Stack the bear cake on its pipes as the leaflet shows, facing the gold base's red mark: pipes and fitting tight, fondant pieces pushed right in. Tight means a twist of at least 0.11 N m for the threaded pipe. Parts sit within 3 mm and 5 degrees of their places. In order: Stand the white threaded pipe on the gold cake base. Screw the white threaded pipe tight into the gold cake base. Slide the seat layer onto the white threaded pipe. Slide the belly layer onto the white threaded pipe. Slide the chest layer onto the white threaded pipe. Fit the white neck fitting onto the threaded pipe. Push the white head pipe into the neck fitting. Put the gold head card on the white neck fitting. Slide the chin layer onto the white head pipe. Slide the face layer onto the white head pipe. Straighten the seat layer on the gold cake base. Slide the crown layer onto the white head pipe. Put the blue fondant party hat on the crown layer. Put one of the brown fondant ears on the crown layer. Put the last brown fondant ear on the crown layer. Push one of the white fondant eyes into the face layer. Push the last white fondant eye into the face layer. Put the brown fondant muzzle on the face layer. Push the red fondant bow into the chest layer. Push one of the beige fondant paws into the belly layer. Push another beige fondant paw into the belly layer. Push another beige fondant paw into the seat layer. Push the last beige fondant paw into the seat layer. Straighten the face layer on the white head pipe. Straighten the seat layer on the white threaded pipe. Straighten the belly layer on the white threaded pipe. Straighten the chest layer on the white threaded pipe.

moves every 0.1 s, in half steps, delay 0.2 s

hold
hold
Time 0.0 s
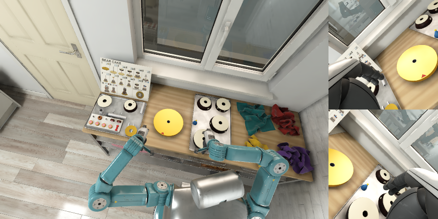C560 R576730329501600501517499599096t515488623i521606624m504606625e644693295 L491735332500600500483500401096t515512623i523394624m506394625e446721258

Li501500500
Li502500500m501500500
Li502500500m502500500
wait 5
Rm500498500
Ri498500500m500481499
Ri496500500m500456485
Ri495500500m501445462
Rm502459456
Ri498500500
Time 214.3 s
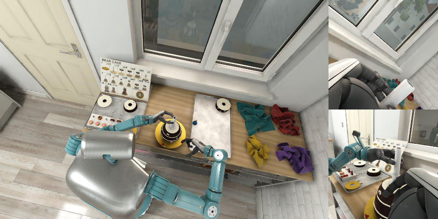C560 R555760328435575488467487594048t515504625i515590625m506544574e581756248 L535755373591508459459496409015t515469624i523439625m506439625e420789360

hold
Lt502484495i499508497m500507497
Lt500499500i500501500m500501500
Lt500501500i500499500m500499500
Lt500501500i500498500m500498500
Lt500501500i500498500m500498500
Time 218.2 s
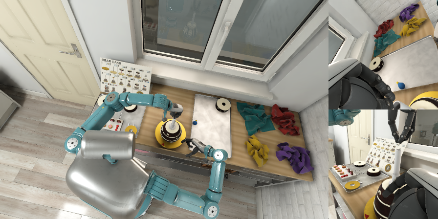C560 R555760328436576488467487594048t515504625i515590625m506544574e581756248 L537735372500600499406500465000t515457623i524449625m506448625e447713379

hold
L500506500500500500500
L499514502t501497500i499503500e494500504
L499520502e492498506
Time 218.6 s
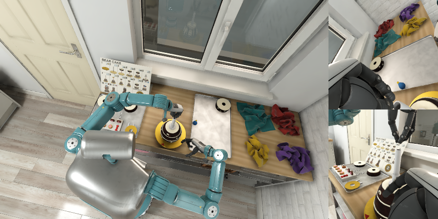C560 R555760328435575488467487594048t515504625i515590625m506544574e581756248 L537735372500600500406500465000t515457623i524449625m506449625e448713379

L500520500e492498506
L501518498e492494504
L500510500e497492501
L500504500e500496500
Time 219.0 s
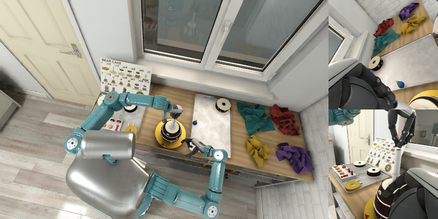C560 R555760328435575488467487594048t515504625i515590625m506544574e581756249 L537739372500600500406500465000t515457624i524449626m506448625e446713380

hold
Lt502480491i497510495m500509495
Lt506462477i494520489m499518488
Lt509451461i491527483m497525482
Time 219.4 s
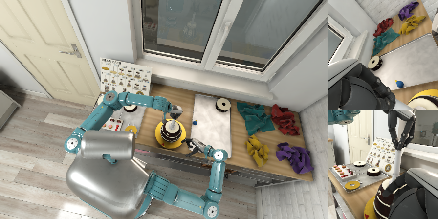C560 R555760328435576488467487594048t515504625i515590625m506544574e581756248 L537740372500600500406500465000t515457624i524450626m506449625e446712380

L500504500
L500508500t509456464m498523483e493492502
L499514502t509458466i492523486m498522484e490490503
L499518502t507464474i493519489m498519488e495496502
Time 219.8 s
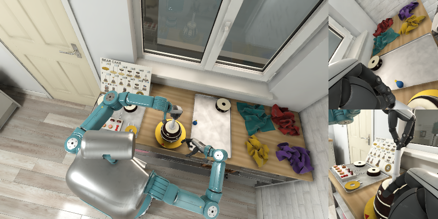C560 R555760328435575488467487594048t515504625i515590625m506544574e581756248 L537740372500600500406500465000t515450621i523453624m506451623e446712380

L499522502t506467477i494516490m499517489e495498502
L499526502e495498502
Lt505470481i495514493m498515491e495500502
L499526502t505469479i496514493
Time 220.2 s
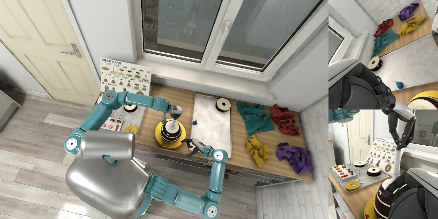C560 R555760328436576488467486594048t515504625i515590625m506544574e581756248 L537741372501600500406501465000t515450621i523454624m506451623e444709380

L499526504t503475484i497511495m498512493
Lt501486492i500506498m498506497
Lt501487493i503505499m497505498
L499530504t502491494i505502500m497503498
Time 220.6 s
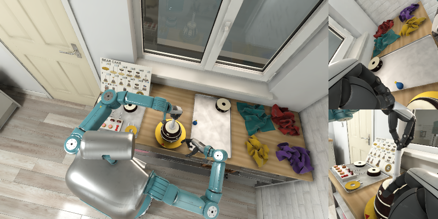C560 R555760328436576488467486593048t515504625i515590625m506544574e580756248 L537741371502600500406501465000t514451622i520453624m507451624e444708380

L499532504t500499498i503497501m500499501e497506503
L499534504t499505500i503493502m501495503e499502502
L499536504e497498501
Lt498503500i503493502m500495503
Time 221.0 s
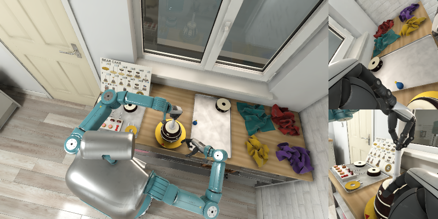C560 R555760328436576488467486593048t515504625i515590625m506544574e580756248 L537741372502600500406502465000t514452620i524457623m503452623e444708380

Li504493502m499495503
Lt498503500m499495503
Lm499495504
hold
L497528501i505492503
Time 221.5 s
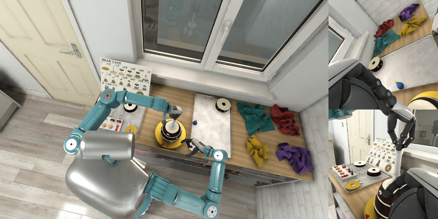C560 R555760328436576488467486594048t515504625i515590625m506544574e580756248 L537741372502600500406502465000t513455620i524457623m504451623e443706380

L497518501m499494505e498496499
L497504501t498503500m499493504e498480495
L497486501e497472490
L497474501t498503500i501499500
L500472500t501488495i497506498m499506497
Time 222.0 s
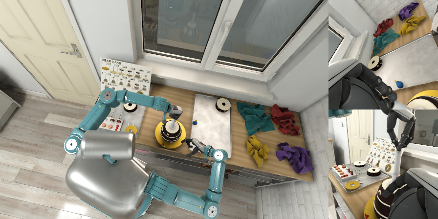C560 R555760328435575488467487594048t515504625i515590625m506544574e580756248 L537740372500600500406500465000t513456620i528450626m503449625e443704379

L500482500t506467483i493516492m499518489
L500494500t501512504i499497501m502500501
Lt499513505
L500500500t502512504
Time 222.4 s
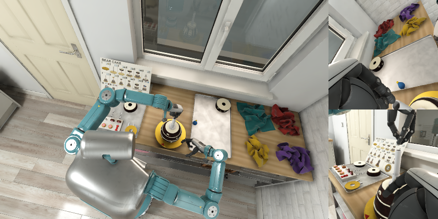C560 R555760328435575488467487594048t515504625i515590625m506544574e580756248 L537736372500600500406500465000t512450618i520453624m508446627e443700378

Lt501507502
Lt501504501i501495501m500502498
Lt501514503i501482503m499509489
Lt501533504i498464502m499514470
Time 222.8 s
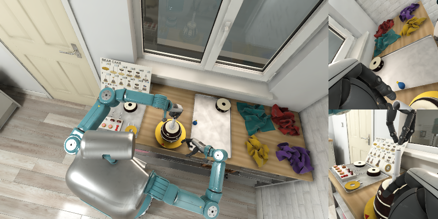C560 R555760328435575488467487594048t515504625i515590625m506544574e580756248 L537736372500600500406500465001t512463622i526448626m504446627e443700378

Lt501541501i491455497m501508457
Lt502533498i491465495m501500464
Li493480495m501497481
Lt501509498i496492497
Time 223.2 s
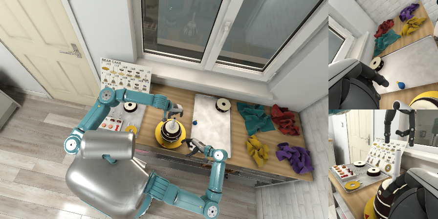C560 R555760328435575488467487594048t515504625i515590625m506544574e580756248 L537736372500600500406500465057t514502625i520402626m505459583e443700378

Lt500506499m500499496
Li498499500m500499496
L493496502498500499500t500501500
L482486504496498499500
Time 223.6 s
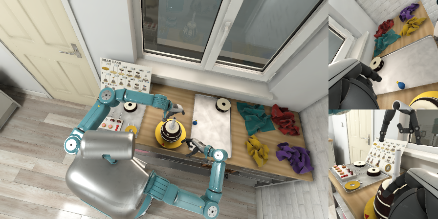C560 R555760328435575488467487594048t515504625i515590625m506544574e580756248 L537736372500600500406500465072t515512623i516394623m506457576e443700378

L457476506491496495500
L426468510484494490500
L397478516479492488500
L374502521475490487500e363524551
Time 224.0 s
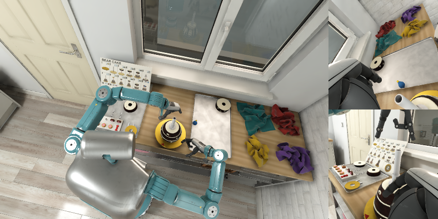C560 R555760328435575488467486594048t515504625i515590625m506544574e580756248 L530732372503600495407501463071t515512623i516396624m506457574e438700381

L367530521472490488500
L374552519472490488500
L386570515476490489500
L397584514478492490500
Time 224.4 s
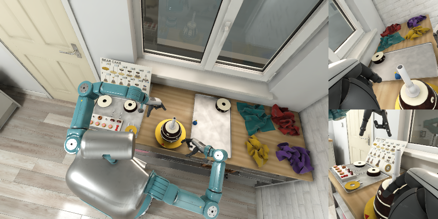C560 R555760328435575488467486594048t515504625i515590625m506544574e580756248 L505734376514597478410503456071t515512623i516396624m506457574e410705391

L406592513480492491500
L411600513482494491500e382568468
L418606511482494491500e394558458
L424608511484494492500
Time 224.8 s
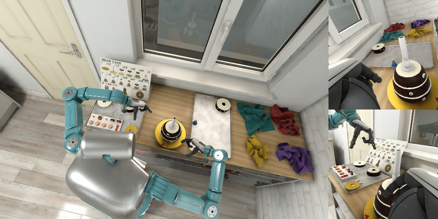C560 R555760328435575488467486594048t515504625i515590625m506544574e580756248 L483752379524591465414503450071t515512623i516396624m506457574e382722391

L426612510486494493500
L428620510485494495500
L435622511487496495500
L443618510489496494500
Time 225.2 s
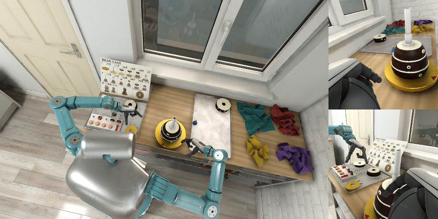C560 R555760328435575488467486594048t515504625i515590625m506544574e581756248 L467775380531584456416503445071t515512623i516396624m506457574e361734381

L456600505491496495500
L469572504494496498500
L482542502
L493518502500500500500
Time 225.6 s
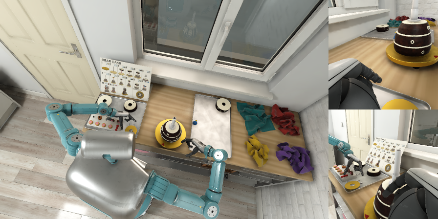C560 R555760328435575488467487594048t515504625i515590625m506544574e581756248 L456798382536579451418501443071t515512623i516396624m506457574e353741372

hold
hold
hold
hold
L507512492
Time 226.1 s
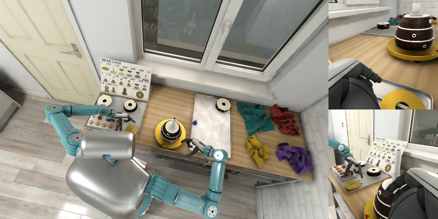C560 R555760328435575488467487594048t515504625i515590625m506544574e581756248 L455802382536579450418501442071t515512623i516396624m506457574e352742371

L514526486e513506511
L518538479
L521540476
L516532478
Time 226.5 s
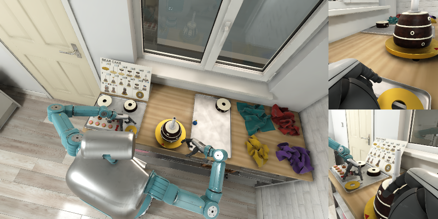C560 R555760328435575488467487594048t515504625i515590625m506544574e581756248 L457806380536579450418501442071t515512623i516396624m506457574e353743372

L509520486
hold
L501502498
hold
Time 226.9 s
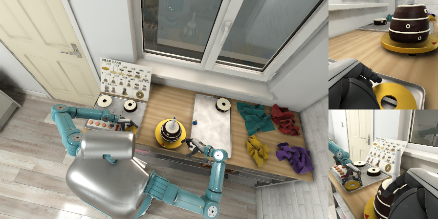C560 R555760328435575488467487594048t515504625i515590625m506544574e581756248 L460812376536579450418501442071t515512623i516396624m506457574e357747374

Lt501496501i500506501
hold
Lt501496501i500505500
Lt500494500
Lt500496501i500495499
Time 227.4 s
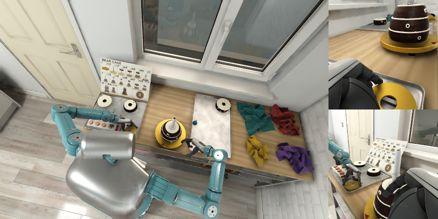C560 R555760328435575488467487594048t515504625i515590625m506544574e581756248 L460812376536579450418501442064t515509624i516403626m506457574e357747374

Lt500492502i500499500m501500498
Li500503501m501500497
Li500506501m500500497
Lm500500497
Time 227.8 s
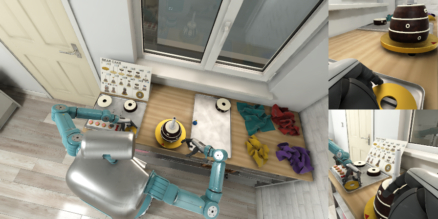C560 R555760328435575488467487594048t515504625i515590625m506544574e581756248 L460812376536579450418501442061t515505625i516402626m506457574e357747374

Lm500500497
Lm500500497
Lm500500497
Li500505501m500500497
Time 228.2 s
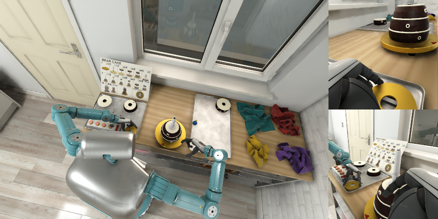C560 R555760328435575488467487594048t515504625i515590625m506544574e581756248 L460812376536579450418501442060t515505625i516404626m506457569e357747374

L500498500
L500492500t499495501m500500497
L502480501
L502466501
L506448500m500499499
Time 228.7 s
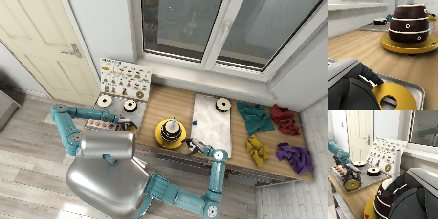C560 R555760328435575488467487594048t515504625i515590625m506544574e581756248 L460811376536579450418501442060t515505625i516404626m506457565e356747374

L517430500
L535414498498498499500
L552400497
L565394496500496500500
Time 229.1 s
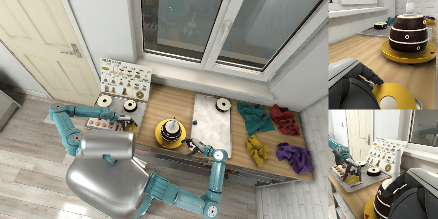C560 R555760328435575488467487594048t515504625i515590625m506544574e581756248 L461800376536579451418501442060t515505625i516404626m506456563e355743374

L575392497500496500500e558474546
L580398497500496500500e567470550
L578406496500496500500e575470546
L580412497498494499500e579470541
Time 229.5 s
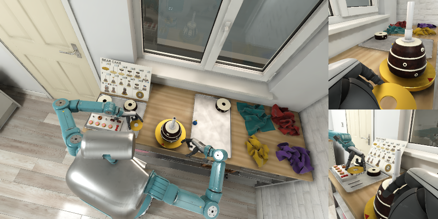C560 R555760328436576488467487594048t515504625i515590625m506544574e581756248 L477775376537579451420501440060t515505625i516404626m506456563e368737384

L586412497499494497500e591464537
L592414497501494498500
L599420495500494500500
L608426496500494500500t501495500
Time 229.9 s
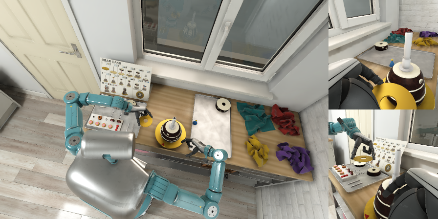C560 R555760328436576488467487594048t515504625i515590625m506544574e581756249 L492758375539578452422501437060t515505625i516404626m506456563e382732391

L612436495501494498500
L613450494501492498500e615460492
L610468495501492498500t501495501i500507501e605468485
L594486498501494498500e590482481
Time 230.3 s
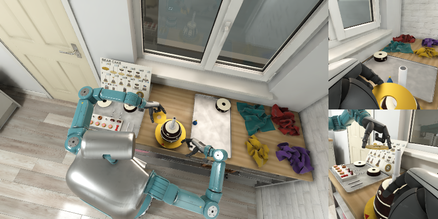C560 R555760328436576488467487594048t515504625i515590625m506544574e581756249 L515742374541579454425500434060t515504625i516404626m506456563e406723394

L566500500t500494501
L536504500501496498500
L515504501
hold
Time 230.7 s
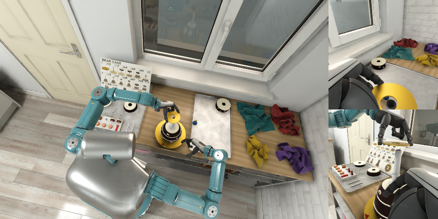C560 R555760328436576488467487594048t515504625i515590625m506544574e581756248 L535738373543578455427500431060t516505624i516405627m506456563e426718391

hold
hold
hold
L498504499502500501500
L498510499
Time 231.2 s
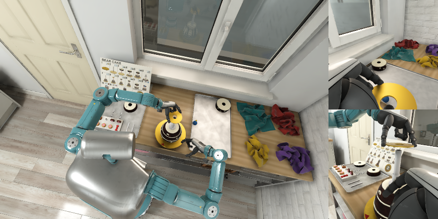C560 R555760328435575488467487594048t515504625i515590625m506544574e581756248 L537738373544578456428501430060t515505624i516405626m506456563e427718390

L500516500503500503500
L500522500503500503500
L500528500
L500532500
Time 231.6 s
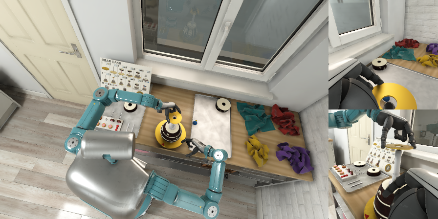C560 R555760328435575488467487594048t515504625i515590625m506544574e581756248 L537741373543580457428501430060t515505624i516405626m506456563e427719390

L500542500
L500554500
L500564500e495530502
L500566500
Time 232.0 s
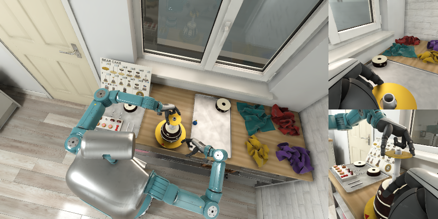C560 R555760328435575488467487594048t515504625i515590625m506544574e581756248 L537748373543580458428501430060t515505624i516405626m506456563e427723391

L500554500
L500536500
L500516500
L498504499
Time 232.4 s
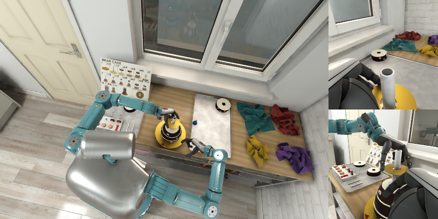C560 R555760328435576488467487594048t515504625i515590625m506544574e581756248 L537761373543580458428501430060t515505624i516405626m506456563e426730391

hold
L500500500
hold
hold
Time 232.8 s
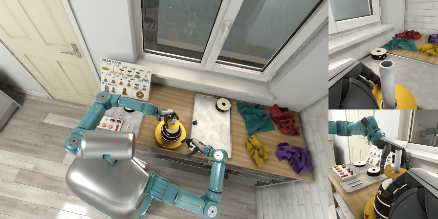C560 R555760328435575488467487594048t515504625i515590625m506544574e581756248 L536763373543580458428501430060t515505624i516405626m506456563e426731391

L501500498
L503500499503500499500
L503504499
L503508499
L500510500
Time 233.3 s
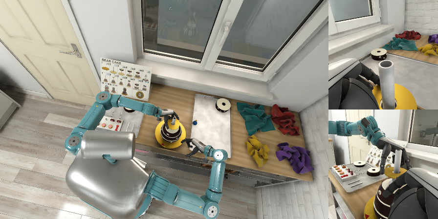C560 R555760328435575488467487594048t515504625i515590625m506544574e581756248 L537763373543580459428502430060t515505624i516405626m506456563e426731391

L500510500
L500510500
L500512500
L500512500
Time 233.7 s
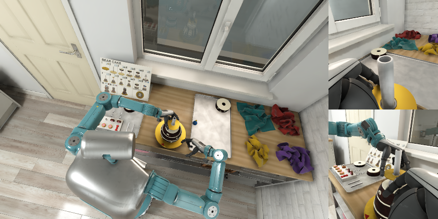C560 R555760328435575488467487594048t515504625i515590625m506544574e581756248 L537765373543580458428502430060t515505624i516405626m506456563e427732391

L500512500
L500512500
L500510500
L500510500
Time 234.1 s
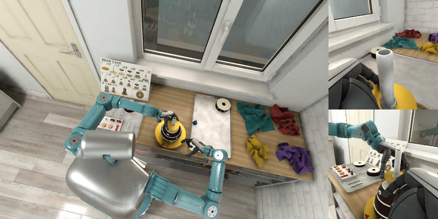C560 R555760328435575488467487594048t515504625i515590625m506544574e581756248 L537767373543580459428502430060t515505624i516405626m506456563e427734391

L500510500
L500510500t499493501
L500512500
L500512500
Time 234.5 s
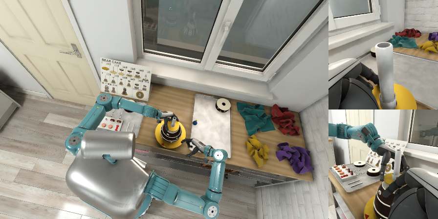C560 R555760328435575488467487594048t515504625i515590625m506544574e581756248 L537770373543580459428503430060t515505624i516405626m506456563e426736391

L500512500
L500510500
L500510500
L500508500
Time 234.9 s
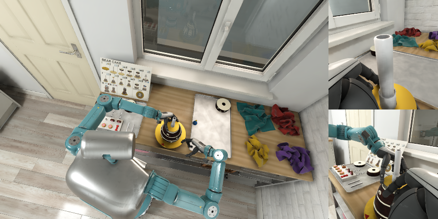C560 R555760328435575488467487594048t515504625i515590625m506544574e581756248 L537773373543580459428502430060t515505624i516404626m506456563e426737390

hold
hold
hold
Le501510498
Le501542492
